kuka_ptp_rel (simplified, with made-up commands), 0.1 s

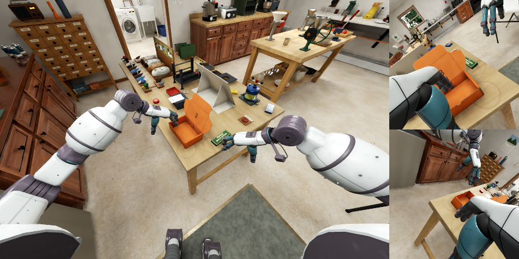R joints 21 65 -28 133 69 -60 -11, 436 -213 976, 0 -1 -100, 50 86 -1, 119, tips 21 -13 152, 30 130 154, 6 130 154. L joints 39 44 -32 111 67 -74 -20, 604 167 977, 1 0 -100, -49 87 0, 119, tips 22 14 152, 29 -127 154, 6 -130 155. Torso joints 558. Base. Head 0 50. Camera 119 -1 1534, 64 0 -77, 0 -100 0

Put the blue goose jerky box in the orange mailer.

SET_base({forward 0.1, left -17.7, turn_left 1.35})
